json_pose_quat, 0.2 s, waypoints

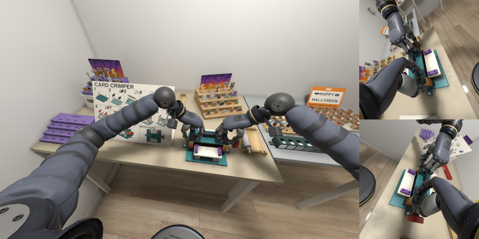R 494 -97 114, 0 -1 -100, 8 100 -1, 29, tips 15 25 124, 24 69 125, 6 68 125, -10 40 61, -21 40 55. L 475 53 113, 0 1 -100, -34 94 1, 31, tips 15 -24 124, 24 -70 126, 7 -70 125, -9 -40 64, -21 -39 57. Base. Camera 131 21 522, 72 18 -67, 25 -97 0
{"right": {"position": [0.494, -0.097, 0.114], "rotation": [0.002, -0.039, -0.999, 0.006], "gripper": 0.029, "thumb": [0.015, 0.025, 0.124], "index": [0.024, 0.069, 0.125], "middle": [0.006, 0.068, 0.125], "ring": [-0.010, 0.040, 0.061], "little": [-0.021, 0.040, 0.055]}, "left": {"position": [0.475, 0.053, 0.113], "rotation": [0.002, -0.175, 0.985, 0.005], "gripper": 0.031, "thumb": [0.015, -0.024, 0.124], "index": [0.024, -0.070, 0.126], "middle": [0.007, -0.070, 0.125], "ring": [-0.009, -0.040, 0.064], "little": [-0.021, -0.039, 0.057]}, "base": [0.000, 0.000, 0.000]}

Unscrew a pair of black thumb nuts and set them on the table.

{"right": {"position": [0.493, -0.097, 0.114], "rotation": [0.000, -0.254, -0.967, 0.000], "gripper": 0.030, "thumb": [0.016, 0.024, 0.124], "middle": [0.006, 0.069, 0.125], "ring": [-0.010, 0.040, 0.063], "little": [-0.021, 0.040, 0.057]}, "left": {"position": [0.476, 0.053, 0.113], "rotation": [-0.001, 0.042, 0.999, 0.000], "ring": [-0.010, -0.041, 0.066], "little": [-0.021, -0.039, 0.059]}}
